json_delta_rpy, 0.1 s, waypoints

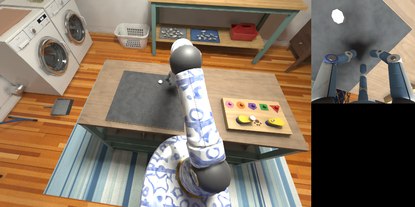R 604 101 76, 0 1 -100, 2 -100 -1, 39, tips 0 -27 147, 24 14 146, -24 14 146. Base. Camera 8 159 778, 52 6 -85, 12 -99 0

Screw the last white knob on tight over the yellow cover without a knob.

{"arm": {"position": {"x": 31.4, "y": 67.1, "z": -12.6}, "rotation": {"roll": 0.3, "pitch": -0.2, "yaw": 9.9}, "grip": 0.28, "thumb": {"thumb_x": 0.0, "thumb_y": -0.4, "thumb_z": -0.2}, "index": {"index_x": 0.1, "index_y": 0.1, "index_z": 0.0}, "middle": {"middle_x": 0.9, "middle_y": 1.0, "middle_z": 0.1}}, "base": {"forward": 0.0, "left": -0.4, "turn_left": 0.0}}
